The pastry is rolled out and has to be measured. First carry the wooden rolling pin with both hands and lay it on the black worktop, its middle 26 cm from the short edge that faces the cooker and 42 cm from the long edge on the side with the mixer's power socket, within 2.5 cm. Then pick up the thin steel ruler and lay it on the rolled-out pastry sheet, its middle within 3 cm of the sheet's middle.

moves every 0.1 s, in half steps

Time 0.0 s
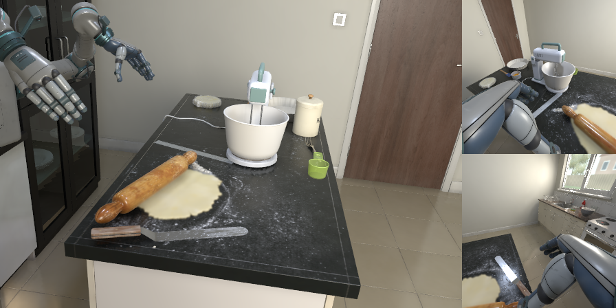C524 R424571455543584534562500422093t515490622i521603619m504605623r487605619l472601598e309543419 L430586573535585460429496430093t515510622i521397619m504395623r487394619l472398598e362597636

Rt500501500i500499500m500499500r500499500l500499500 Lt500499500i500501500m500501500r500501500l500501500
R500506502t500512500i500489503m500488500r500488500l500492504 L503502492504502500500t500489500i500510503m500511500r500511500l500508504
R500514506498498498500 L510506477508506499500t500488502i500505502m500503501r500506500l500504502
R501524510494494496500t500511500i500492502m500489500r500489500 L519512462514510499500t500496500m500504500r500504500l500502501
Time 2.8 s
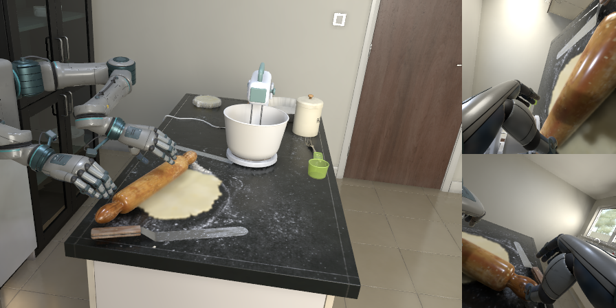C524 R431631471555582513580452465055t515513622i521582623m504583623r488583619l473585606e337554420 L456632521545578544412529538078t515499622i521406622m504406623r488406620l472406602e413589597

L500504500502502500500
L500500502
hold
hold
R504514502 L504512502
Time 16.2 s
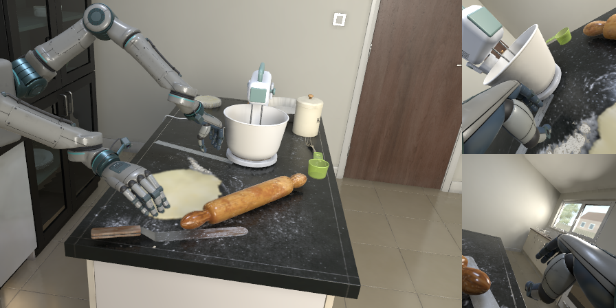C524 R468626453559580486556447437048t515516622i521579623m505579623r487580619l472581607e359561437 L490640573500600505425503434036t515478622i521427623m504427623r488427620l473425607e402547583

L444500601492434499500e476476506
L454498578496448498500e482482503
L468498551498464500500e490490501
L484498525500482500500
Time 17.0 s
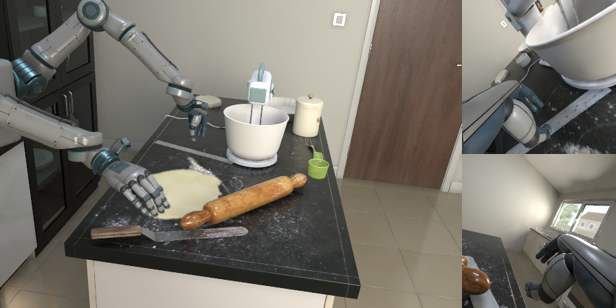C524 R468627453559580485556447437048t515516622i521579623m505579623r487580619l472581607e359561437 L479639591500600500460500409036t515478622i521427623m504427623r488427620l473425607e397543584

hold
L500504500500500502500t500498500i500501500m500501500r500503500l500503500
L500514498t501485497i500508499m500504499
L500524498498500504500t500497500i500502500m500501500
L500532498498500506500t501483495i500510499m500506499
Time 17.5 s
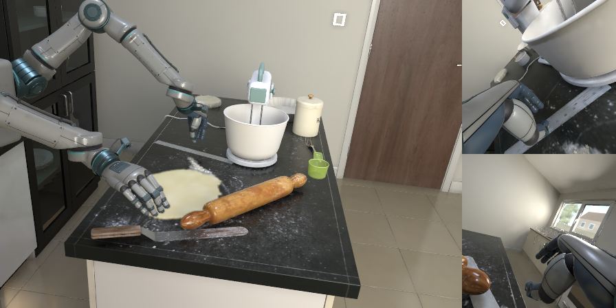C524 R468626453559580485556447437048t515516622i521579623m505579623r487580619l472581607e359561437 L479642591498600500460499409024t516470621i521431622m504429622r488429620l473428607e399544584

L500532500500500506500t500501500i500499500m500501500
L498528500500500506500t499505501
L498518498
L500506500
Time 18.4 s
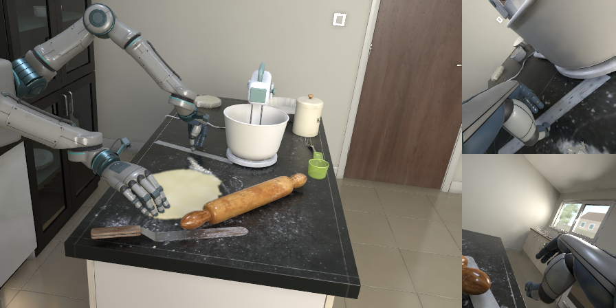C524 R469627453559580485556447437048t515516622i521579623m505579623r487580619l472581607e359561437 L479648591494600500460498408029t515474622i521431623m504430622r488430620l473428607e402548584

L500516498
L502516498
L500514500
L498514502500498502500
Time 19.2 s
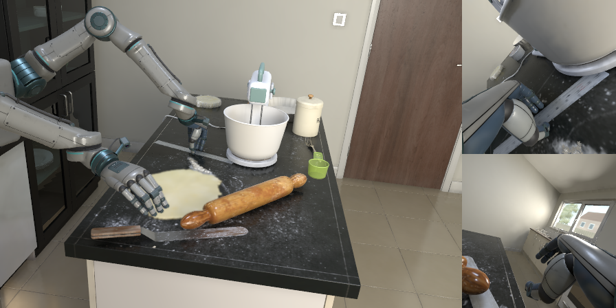C524 R468626453559580485556447437048t515516622i521579623m505579623r487580619l472581607e359561437 L479651591495600500460498408028t514474622i521430622m504430622r488430620l473428607e404550583

Lt502482494i500507499m500504499
Lt500508502i500499501m500499501
hold
Li500497501
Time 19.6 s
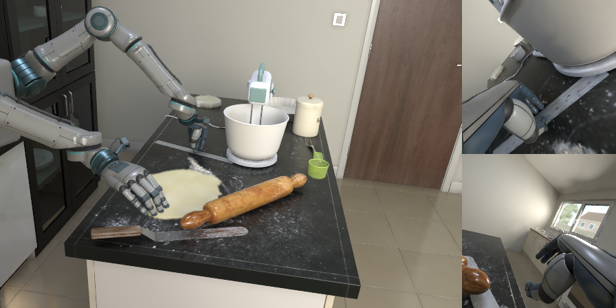C524 R468626453559580485556447437048t515516622i521579623m505579623r487580619l472581607e359561437 L479651591496600501460499408022t516469621i521432623m504432623r488430620l473428607e404550583

L496520500i500497500
L496520500498500504500t500497501i500505500m500505500r500505500l500508500
L496522500502500502500
L496522500504500500500r500506500
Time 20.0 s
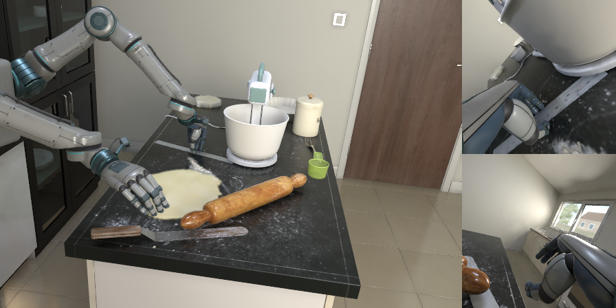C524 R468626453559580485556447437048t515516622i521579623m505579623r487580619l472581607e359561437 L479651590496600502460500408022t515471622i521434623m504434623r488433620l473433608e404550582

Lt500497500i500507499m500505500r500506500l500504500
L498520506t500498501i500506499m500499500r500506500l500503500
R506502504500500500500 L501520508t500498501m500499500r500506500l500503500
R504502504 Li500505499r500506500l500503500
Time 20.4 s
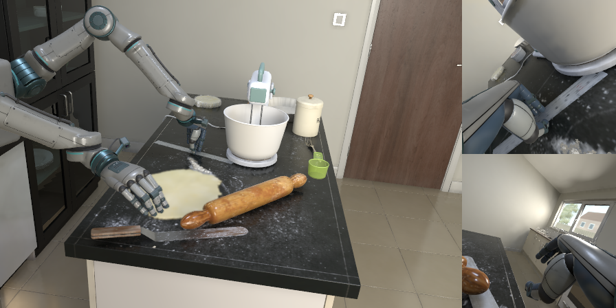C524 R468626453559579486556447437048t515516622i521579623m505579623r487580619l472581607e359561437 L479651590497600502460500408015t515469622i521441622m504436623r488440620l473438607e404549582

Lt500496500i500504499r500506500l500503500
Li500504499r500506500l500503500
Lt500495500i500504499l500503500
L497520508r500503500l500503500
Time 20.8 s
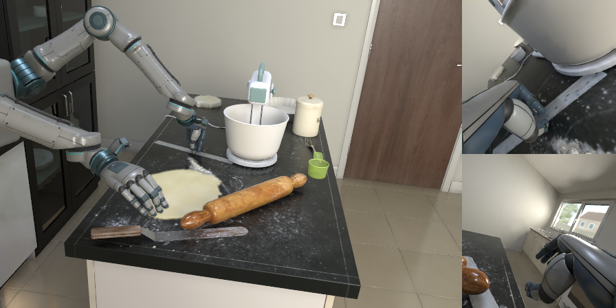C524 R468626453559579486556447437048t515516622i521579623m505579623r487580619l472581607e359561437 L479651590497600502460500408012t515468622i521446621m504435623r488447620l473441608e404550582

L489520511t500495500l500503500
L481522514504496504500t500494500l500504499
L467520515502494504500
L453520518502494502500t497499500
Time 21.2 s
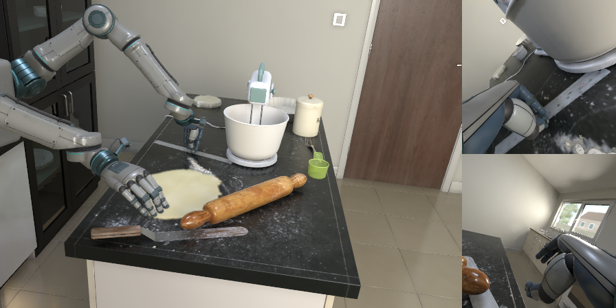C524 R468626453559580486556447437048t515516622i521579623m505579623r487580619l472581607e359561437 L475651591496600502461501408006t519462621i521448620m504434623r488449620l473446607e402548583

L439520519502492502500t497499499i500502499m500503499r500498500l500499500
L431518518500490504500t497497498i500503499
L427518516500490504500m500501500r500499500
L429516516500490504500
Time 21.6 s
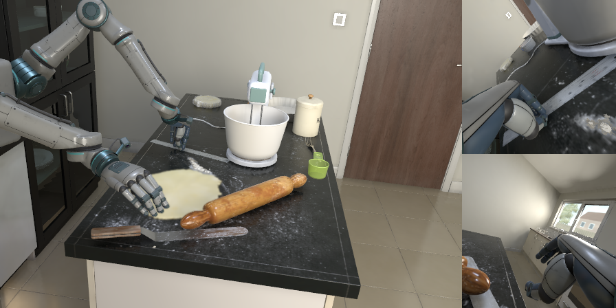C524 R468626453559580486556447437048t515516622i521579623m505579623r487580619l472581607e359561437 L464651593497600503466501406001t518459620i521447620m504439621r488447620l473445607e397542585

L510502499500500500500
hold
Lt499498500
Lm500499501
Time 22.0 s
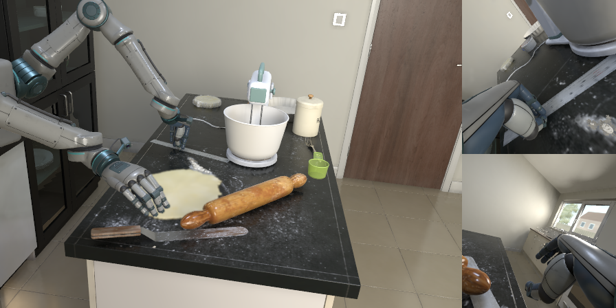C524 R469627453559580486556447437048t515516622i521579623m505579623r487580619l472581607e359561437 L464651594497600503467502406001t516460620i521448620m504438621r488447620l473445607e397543585

hold
hold
Lt499500500l500501500
hold
Lt500498499i500503499
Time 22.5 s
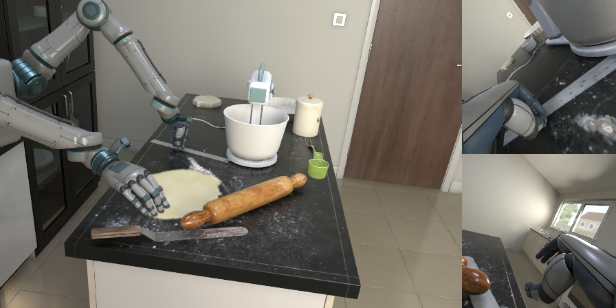C524 R468626453559580486556447437048t515516622i521579623m505579623r487580619l472581607e359561437 L464651594497600503467502406001t516460620i521448620m504438622r488447620l473446607e397543585

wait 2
Lt500500501i500502500
hold
Lt500499500r500501500
Lt500497499i499504499m500501501
L500502500t500498499i499502499r499500500
L502496500498502502500t500504500i500495501m500497500r499493500l499493501
L506492500498504502500t499512501i500488502m500493500r500487501l498488501
L514488501500504500500t499514502i500483503m500492501r501487500l499486501
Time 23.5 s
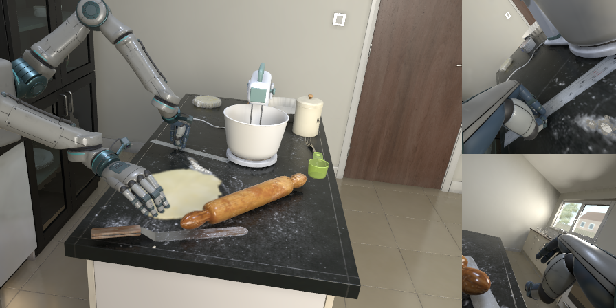C524 R468627453559580486556447437048t515516622i521579623m505579623r487580619l472581607e359561437 L465650594496600502465501406008t515463621i521444621m504436622r487442620l472440608e397543585

L522488500500504500500t500511501l500490500
L530492498500506502500r500493499l501493500
L532498497500506502500m500499500
L528504498500504500500t500501500
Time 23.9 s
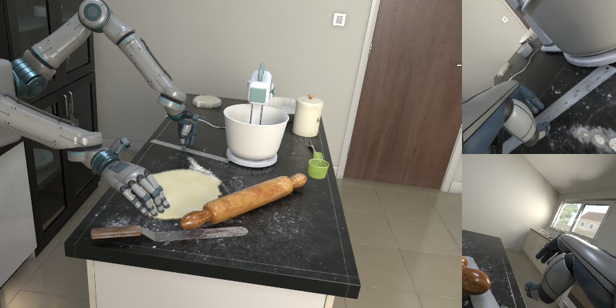C524 R468626453559580486556447437048t515516622i521579623m505579623r487580619l472581607e359561437 L471649593495600503462501408028t515474622i521431623m504430623r488431620l472429608e398544585

L520506500500504500500
L510508501
L504506500
hold
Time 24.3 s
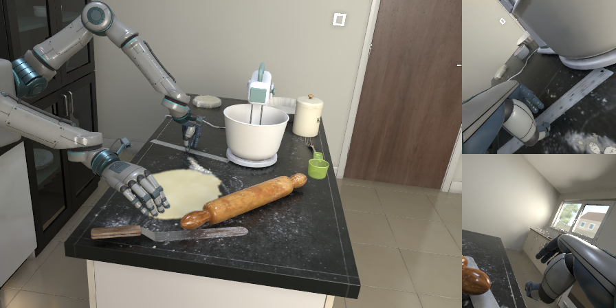C524 R468626453559580486556447437048t515516622i521579623m505579623r487580619l472581607e359561437 L474650593495600503460501408029t515474622i521431623m504430623r488430619l472428608e400546585

hold
hold
L502502500
L502506500
L502512498
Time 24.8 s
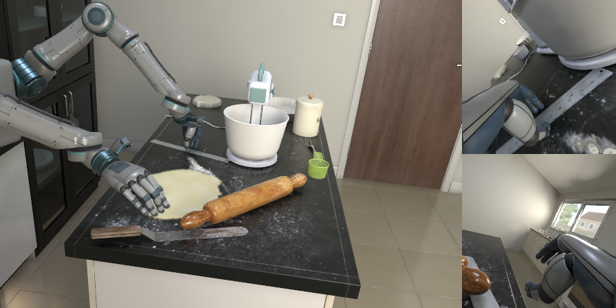C524 R468626453559580486556447437048t515516622i521579623m505579623r487580619l472581607e359561437 L474651593495600503460501408029t515474622i521431623m504430623r487430619l472428608e401547585

L500514500
L498516500
L498518502500500500500
Lt501502501
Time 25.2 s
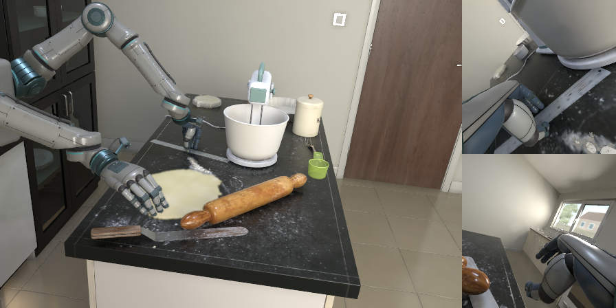C524 R468626453559579486556447437048t515516622i521579623m505579623r487580619l472581607e359561437 L474651593496600503460501408028t514473621i521431623m504430623r487430619l472428608e401547585

L500518504
L500520504
Lt502503502
Li501499499
hold
Lm500501500
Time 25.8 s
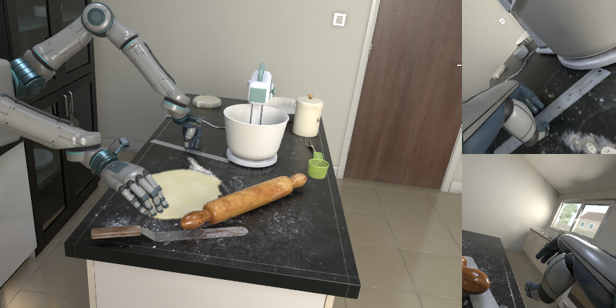C524 R468626453559579486556447437048t515516622i521579623m505579623r487580619l472581607e359561437 L474651593496600502460500409028t514473621i521431623m504430623r487430619l472428608e401547585

Lt502504502
Lt502498500i499499500m500502499
Lt502490498i499504500m500503499
L500520504500500502500t503482494i499508499m500505498
L500520506498500502500t503481494i500509499m500505499
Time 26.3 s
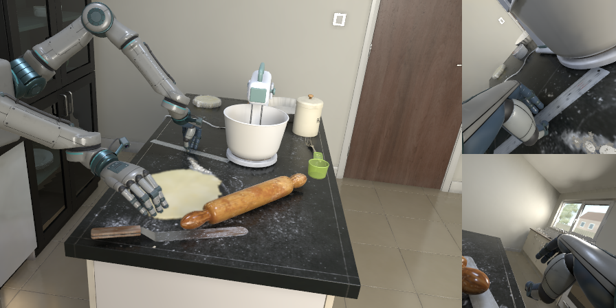C524 R468626453559579486556447437048t515516622i521579623m505579623r487580619l472581607e359561437 L474651592496600502459500409024t514471621i521431622m504433622r487430619l472428608e401548586

Lt500508502i500498501m500497501
Li501495501
L502502500500500500500i501493501
Lt499508502i501493501m500497501
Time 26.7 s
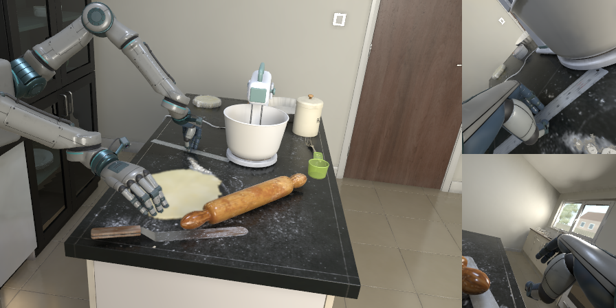C524 R468626453559579486556447437048t515516622i521579623m505579623r487580619l472581607e359561437 L474651593497600502460500409024t515471621i521432623m504432623r487430619l472428608e401547586

Lt500505501
L500504502i500501500
Lt501502501
L500506500500500502500
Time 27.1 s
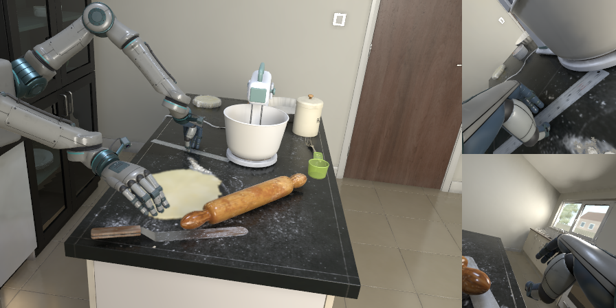C524 R468626453559580486556447437048t515516622i521579623m505579623r487580619l472581607e359561437 L475651594497600501460500409029t515474622i521430623m504431623r487430619l472428608e401547586

L500512500500500504500
L500514500500500504500
L500518500t501502501
Lt501503501
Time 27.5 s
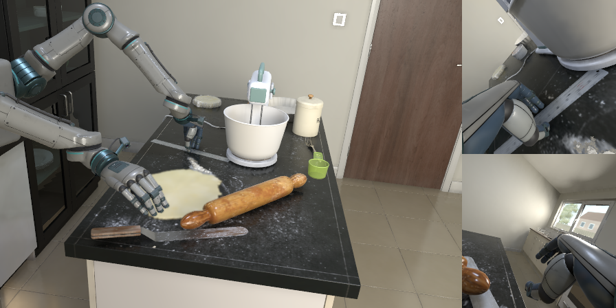C524 R468626453559579486556447437048t515516622i521579623m505579623r487580619l472581607e359561437 L475651593495600501459499409028t515474622i521430623m504430623r487430619l472428608e401548586

hold
L498520502i499501500
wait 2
Lt501498501i500507500m500505500r500505500l500503500
L500520502498500504500t501497501
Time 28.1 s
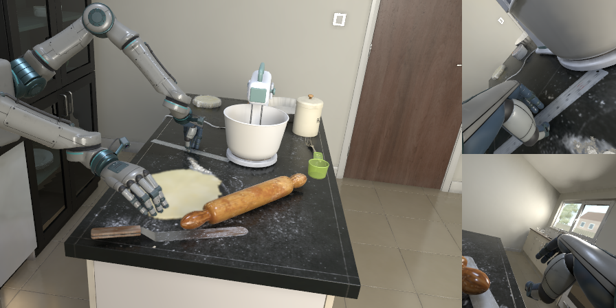C524 R468626453559579486556447437048t515516622i521579623m505579623r487580619l472581607e359561437 L475651593496600501459499409026t515473622i521433623m504432623r487432619l472430608e401548586

Li500508499m500505500r500505500l500503500
Lt501496500i500507499m500505500r500505500l500503500
Lt501496500m500505500r500505500l500504500
Lt501495500m500505500r500505500
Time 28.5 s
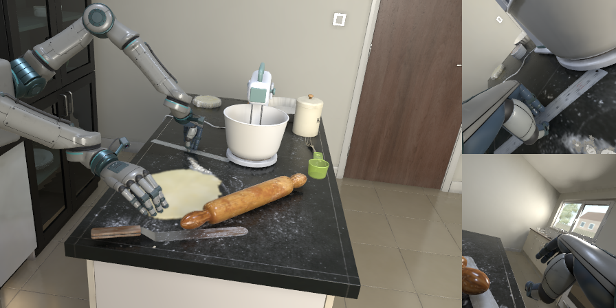C524 R468626453559579486556447437048t515516622i521579623m505579623r487580619l472581607e359561437 L475651593495600500459498409018t514472622i521440622m504437623r487438619l472433608e401548586

L498520504i500503499m500505500r500505500l500507500
Lt501495500i500504499m500505500r500505500l500507500
Lt501495500m500505500r500505500l500507500
L493520507502498502500t501499500i500498501m500505500r500505500l500507499
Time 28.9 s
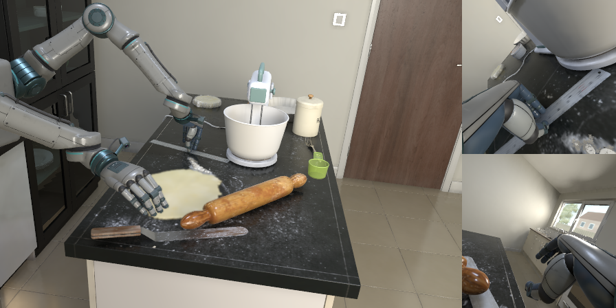C524 R468626453559579486556447437048t515516622i521579623m505579623r487580619l472581607e359561437 L475651593495600500459498409012t514470622i521444621m504442623r487445619l472441608e401548587

L485520507502496502500m500501500r500505500l500506499
L471520510502494502500i500502500r500503500
L457520512500494502500
L445518512500492502500i500504499
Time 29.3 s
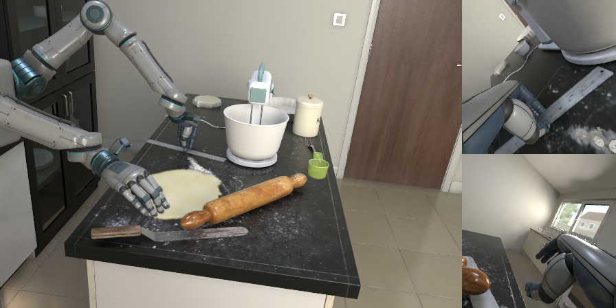C524 R468627453559580486556447437048t515516622i521579623m505579623r487580619l472581607e359561437 L470651594495600500462498408012t517470622i521444621m504442623r487448619l472446607e399546587

L437518513500490502500t498498500i500501500
L433518511500490504500t499493499i500501500
L431516512500490504500t499491498i500502499m500502499
L431516514500490504500
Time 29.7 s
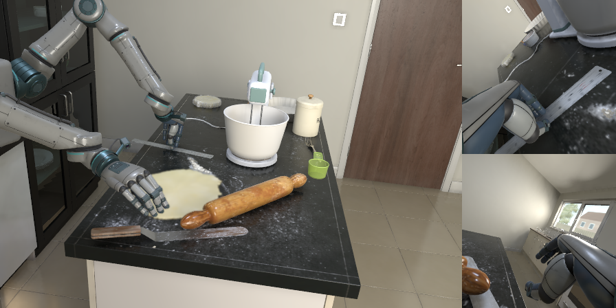C524 R468627453559580486556447437048t515516622i521579623m505579623r487580619l472581607e359561437 L456651596495600500469498405010t517469622i521447620m504441623r487448619l472446607e393541589

L431516514500488504500
L433516511500488502500
L435514511500490502500
L445514511500492504500
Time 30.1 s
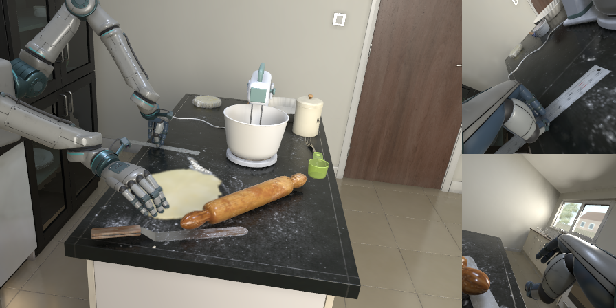C524 R468626453559580486556447437048t515516622i521579623m505579623r487580619l472581607e359561437 L444651598496600500475499403009t517468622i521448620m504440623r487448619l472446607e387537591

L455514510500494504500
L464516507500494502500
L476516504
L484516503
